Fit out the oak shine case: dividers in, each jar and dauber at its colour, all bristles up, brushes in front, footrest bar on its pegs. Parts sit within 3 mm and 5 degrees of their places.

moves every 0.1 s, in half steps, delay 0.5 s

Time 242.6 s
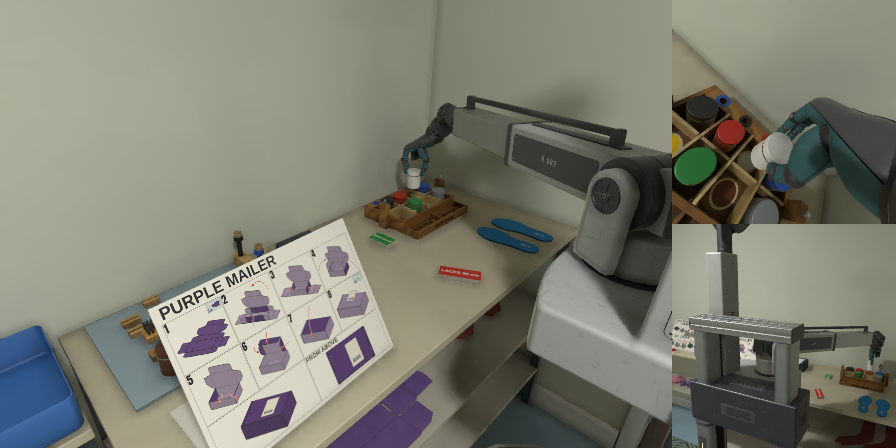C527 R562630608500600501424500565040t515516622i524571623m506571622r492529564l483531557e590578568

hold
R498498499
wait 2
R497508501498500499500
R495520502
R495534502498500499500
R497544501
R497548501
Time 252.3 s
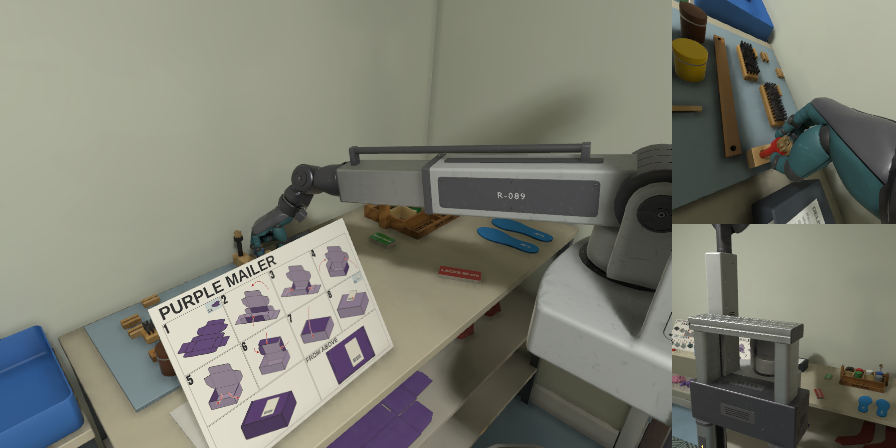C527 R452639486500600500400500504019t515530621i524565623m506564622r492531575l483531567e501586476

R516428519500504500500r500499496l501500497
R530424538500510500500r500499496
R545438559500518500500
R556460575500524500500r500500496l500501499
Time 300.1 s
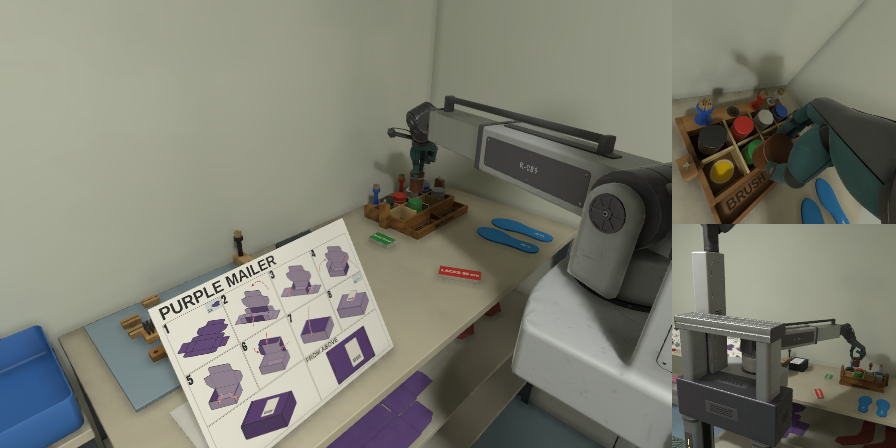C527 R561621580499600499530502595040t515517622i524571623m506572623r492529564l483531556e561571529

R502514505500498500500
R497506501
hold
hold
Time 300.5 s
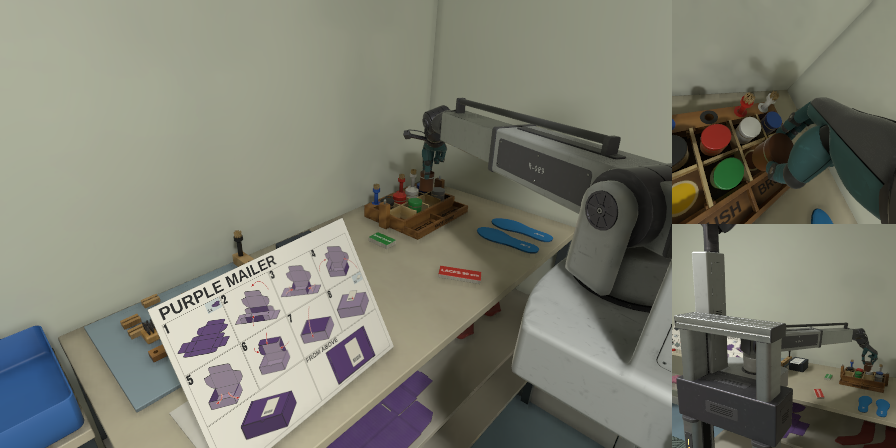C527 R572627594498600497520503598040t515517622i524571623m506572623r492529564l483531556e572575543

hold
hold
R494502500
hold
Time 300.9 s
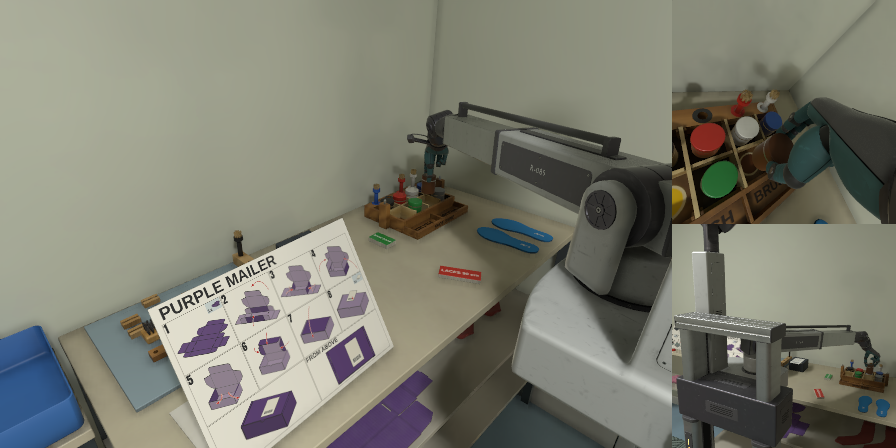C527 R573630596498600498518502598040t515517622i524571623m506572623r492529564l483531556e575578545

hold
R496502499
hold
R496504500
R498512499501500503500
R500520496503500503500
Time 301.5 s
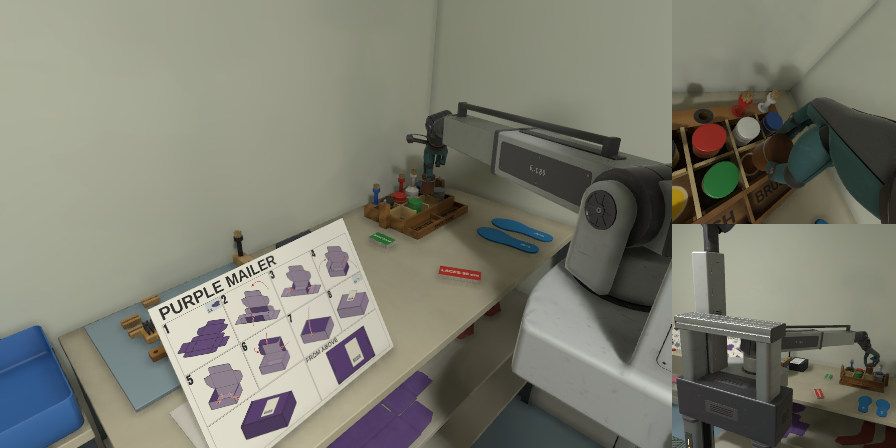C527 R573630596498600498518502598040t515517622i524571623m506572623r492529564l483531556e574578544

R500534496503500503500
R499544497
R498550499
R496552499
R496542499
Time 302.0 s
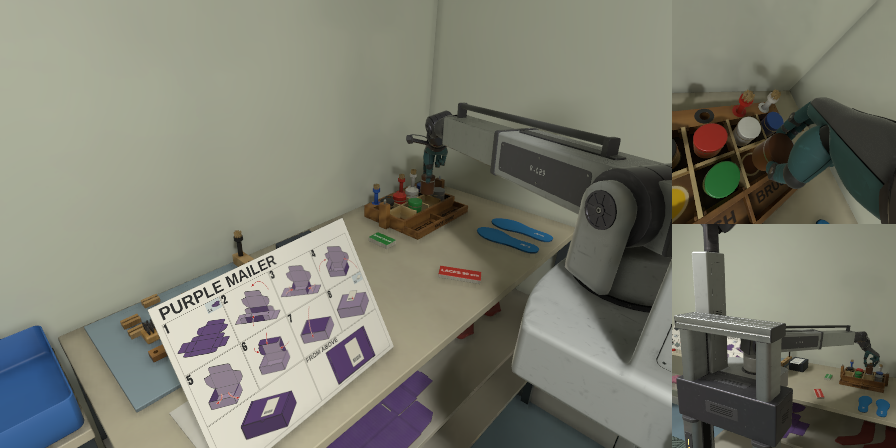C527 R573631596497600498518502598040t515517622i524571623m506572623r492529564l483531556e574579544

R497532501
R497524501
R498518499t502515497
hold
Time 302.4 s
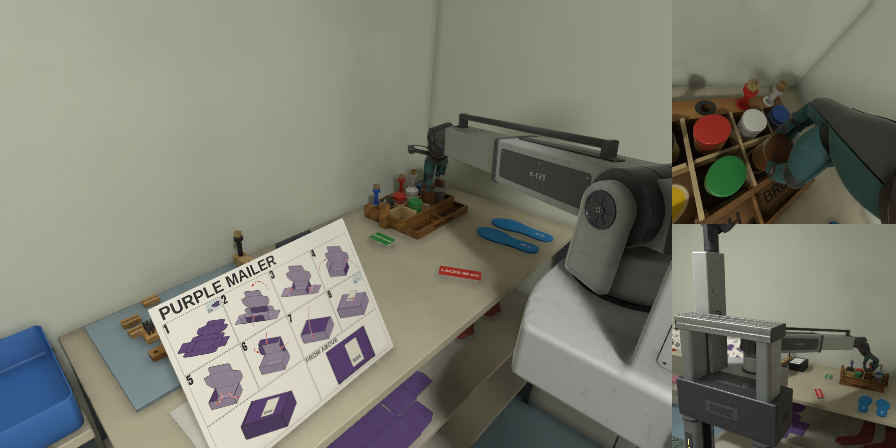C527 R573640595495600500518501598040t515517622i524571623m506572623r492529564l483531556e576587543

hold
hold
R497506501t500508499i499496499m500496499r500500499
Rt499500500i499500500m500501500r500500501
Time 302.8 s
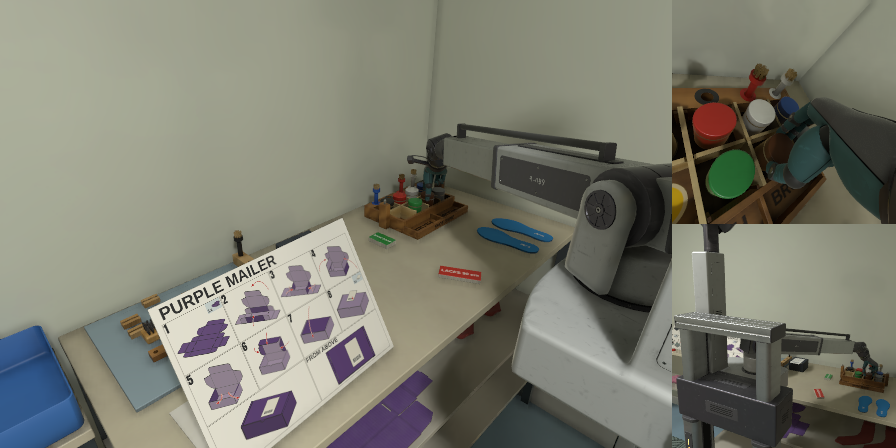C527 R573647596495600500518501598040t515517622i524571623m506572623r492529564l483531556e576593543

Rt500499500i500501500r499500500
Rm500501500r500500499
Ri500501500m500501500r500500499
Rt500499500i500501500m500502500
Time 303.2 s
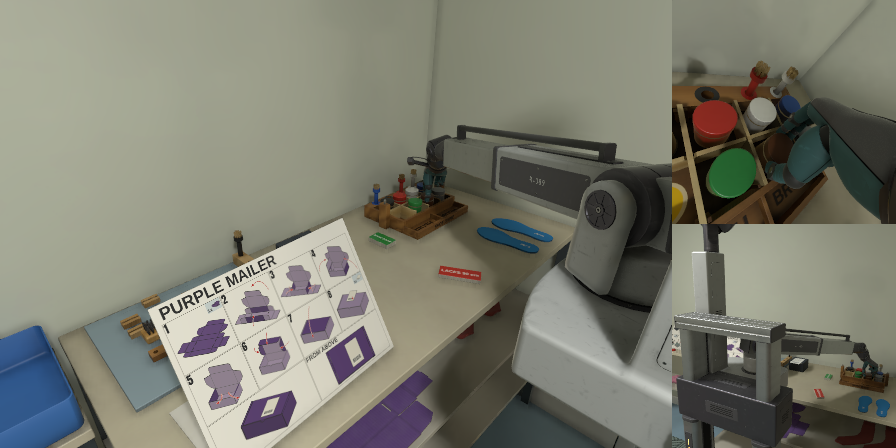C527 R573648595495600500518501598040t516516622i524571623m506571623r492529564l483531556e576594543

Rt499495500i500505500m500506500r500500501
Rt499493499i500509499m500511500r500500503l500500502
Rt499496500i500509500m500513501r500499506l500500509
Rt499500500i500505500m500514501r499502508l500500506
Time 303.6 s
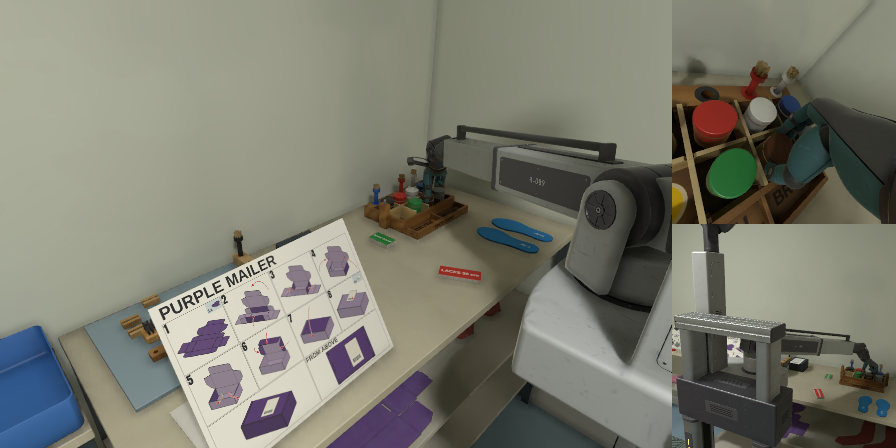C527 R573648595495600500518501598043t517514622i524573623m506573623r492529565l483531557e576594543

R497498501t499503500m500511501r499502507l499501509
R496486500t500504500r499502505
R496468500t500503500m500498500r500501503l500501506
R496452499m500495500r500501502l500501502
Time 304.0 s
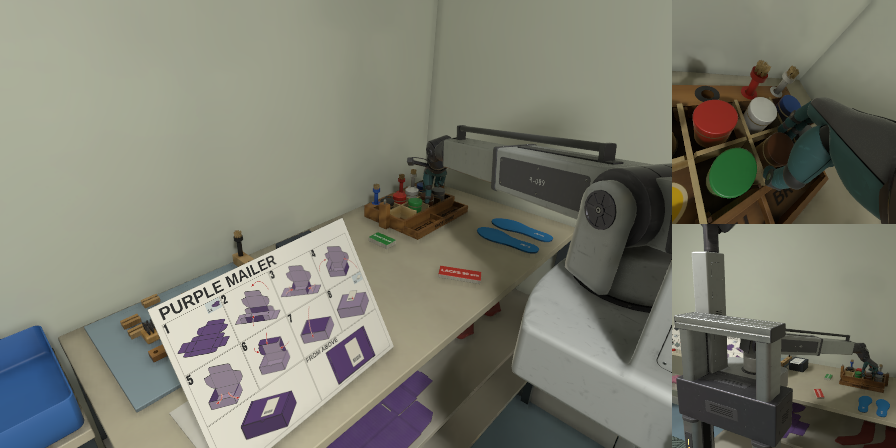C527 R573648595495600500518501598056t516508622i524581623m506577622r492528568l483531560e576594543

R496434499m500495500l500501502
R496418500l500501502
R496406500
R494402500
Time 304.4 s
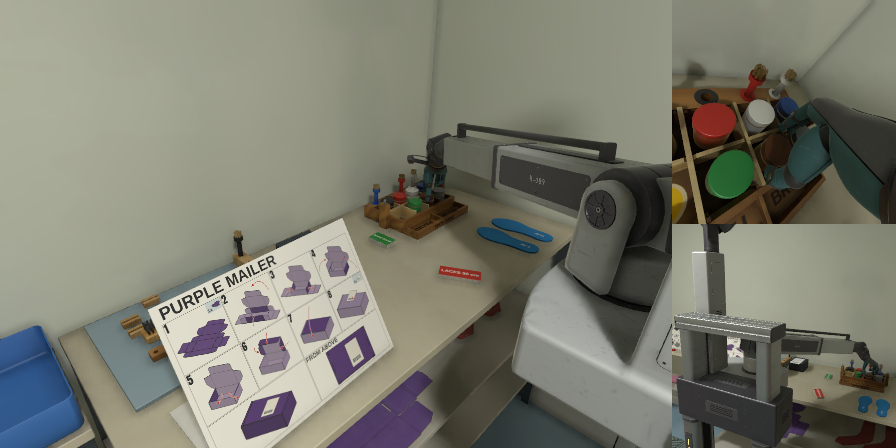C527 R573644596495600500518501598058t515512622i524583623m506587623r491531577l482532568e576591543

R474422490
R441456470500498500500
R416484456499496502500
R407498453499494502500
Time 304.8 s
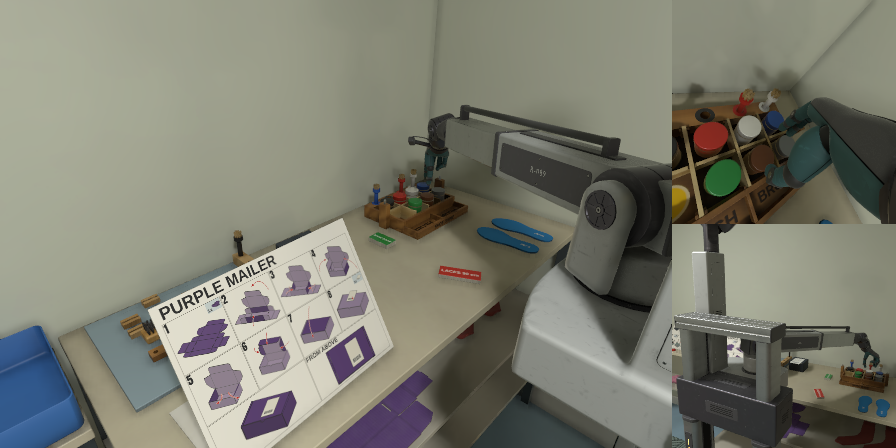C527 R573629595495600500518501598055t515513622i524583623m506583623r491531578l482532570e575580543

R407502453501494503500
R408504451501496503500
R408504451499496502500
R407504453499496502500
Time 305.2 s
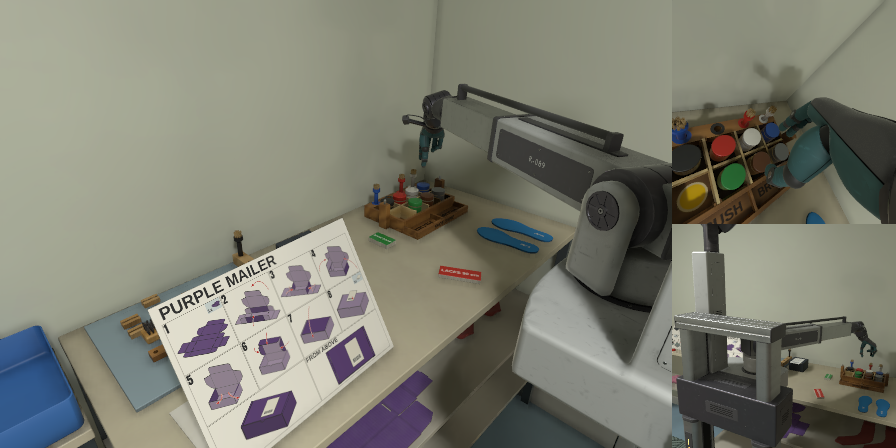C527 R565614591495600500517501599055t515513622i524583623m506583623r491532578l482532570e570565539

R409504453499494502500
R409504452499494504500
R408504451499496504500
R408504451499496502500
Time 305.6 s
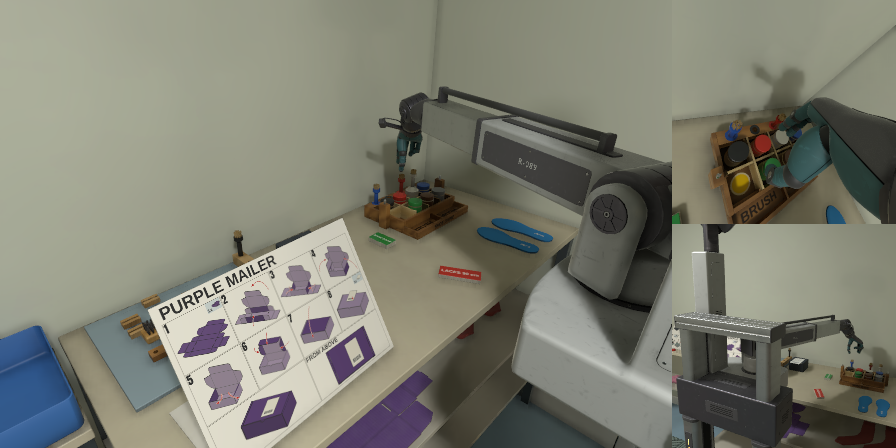C527 R542614578493600500513501599055t515513622i524583623m506583623r491532578l482532570e551565527

R407504453501496503500
R409504453501494503500
R409504452499494502500
R408504451499496504500
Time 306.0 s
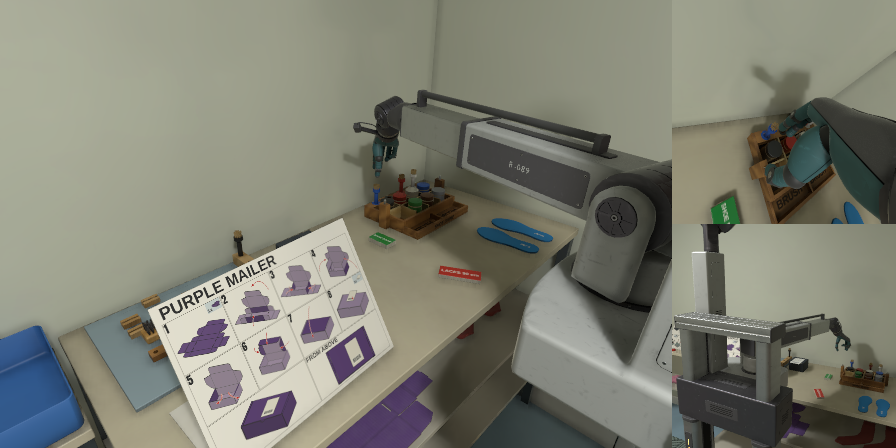C527 R525614569491600500509501600055t515513622i524583623m506583623r491532578l482532570e540565520

R407502453499496504500
R409502453499494502500
R409504452501494503500
R408504451
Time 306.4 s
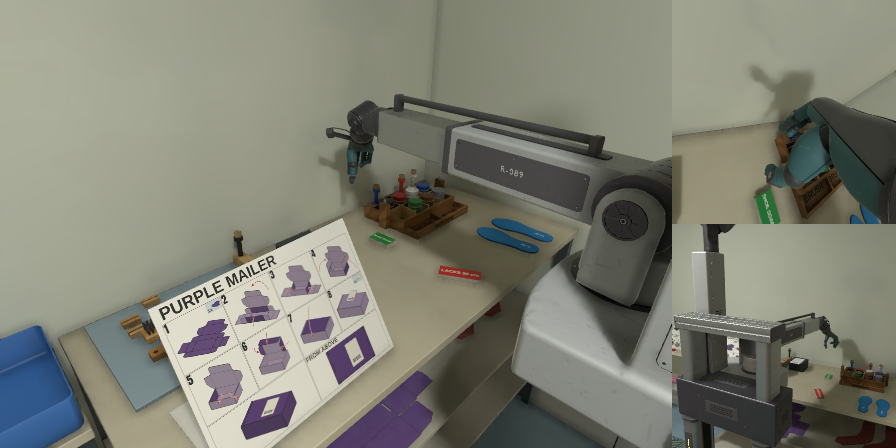C527 R502614556490599500505500600055t515513622i524583623m506583623r491532578l482532570e520566508

R408504451499496502500
R407504453499494504500
R407504453499494504500
R408504451501496503500
